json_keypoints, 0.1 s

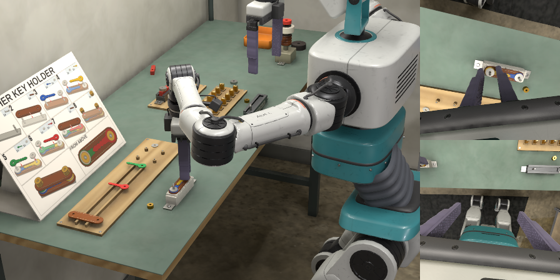R 304 27 266, 0 0 -100, 0 -100 0, 128. L 386 313 50, 0 0 -100, -46 89 0, 27. Base. Camera -460 1591 963, 45 -75 -47, -86 -50 -3
{"right": {"points": [303.8, 27.1, 386.2, 303.9, 101.1, 266.3, 303.8, -46.9, 266.2]}, "left": {"points": [385.8, 312.2, 170.1, 375.1, 333.5, 50.1, 396.9, 291.7, 50.0]}, "base": [0.0, 0.0, 0.000]}

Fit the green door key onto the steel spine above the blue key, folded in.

{"left": {"points": [386.7, 311.8, 180.1, 376.0, 333.0, 60.1, 397.8, 291.5, 60.0]}, "base": [0.1, 0.0, 0.000]}
